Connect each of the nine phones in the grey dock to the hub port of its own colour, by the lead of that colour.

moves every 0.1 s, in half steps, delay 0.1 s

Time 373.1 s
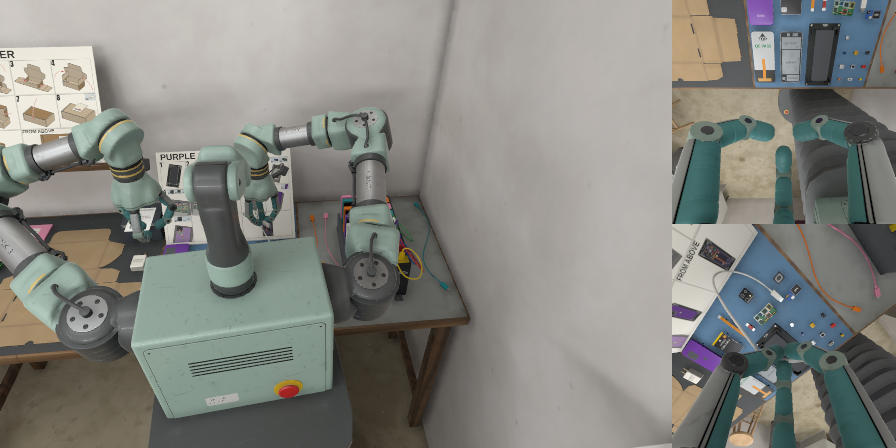C540 R453691478500600501533501406005t500491647i510504646m490506647e521618463 L401660427501600500580499560022t500519633i517490632m484490632e338620404

R515402490500510500500
R513402490500510500500
R510406487
R508410485
R508412483
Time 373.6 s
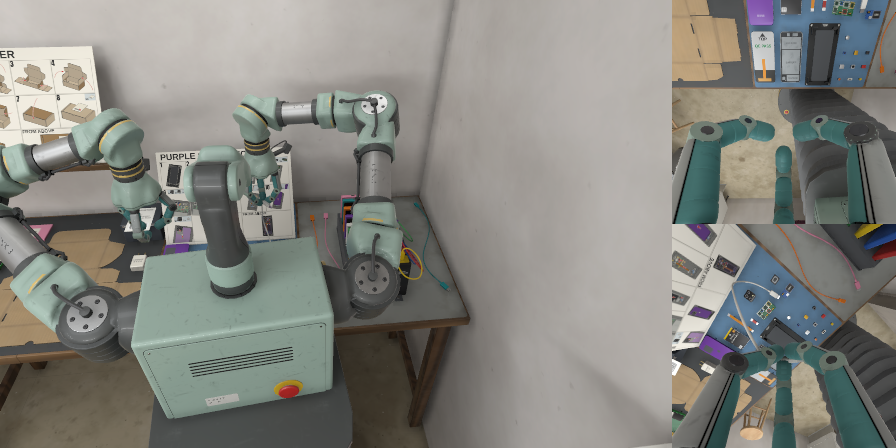C540 R455673477500600501527501404005t500491647i510504646m490506647e523607459 L401660427500600500580499560022t500519633i517490632m484490632e338620404

R506414483500502500500
R504414481
R502416484
R496416484
R491416489
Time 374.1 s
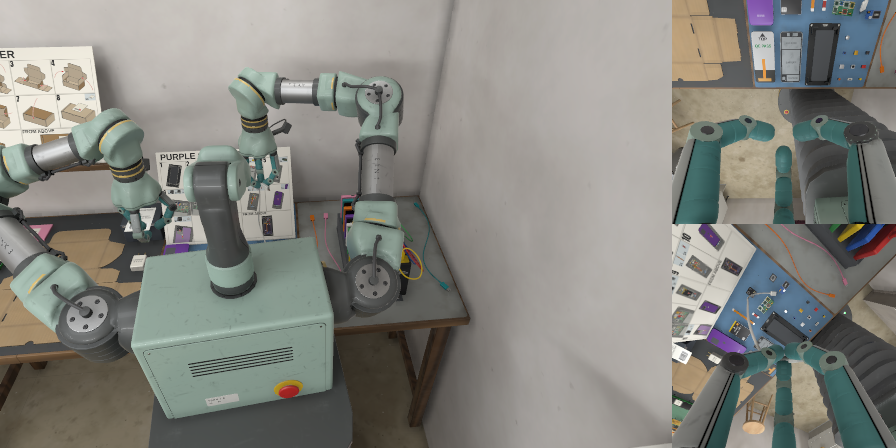C540 R456656474500600501526501403005t500491647i510504646m490506647e524597454 L401660427500600500580500560022t500519633i517490632m484490632e338620404

R487416492
R485420494
R487430496
R489446495
R494466497
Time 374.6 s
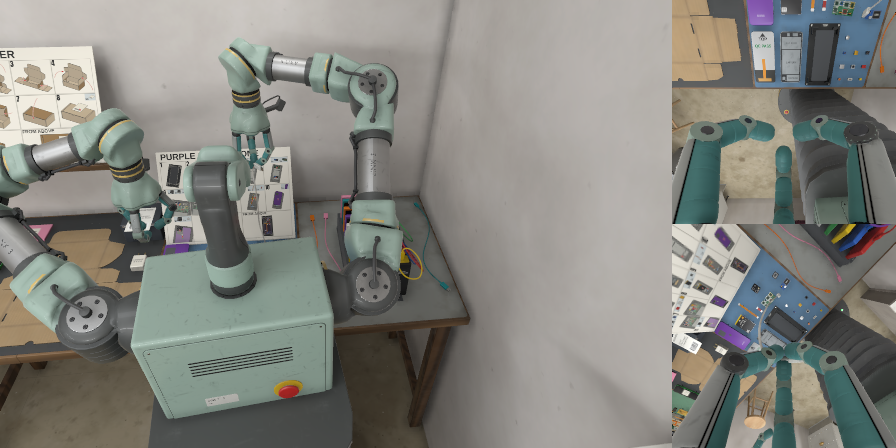C540 R453642473500600501526501403005t500491647i510504646m490506647e520589449 L401660427501600500580499560022t500519633i517490632m484490632e338620404

R498480496
hold
R504496498
hold
hold
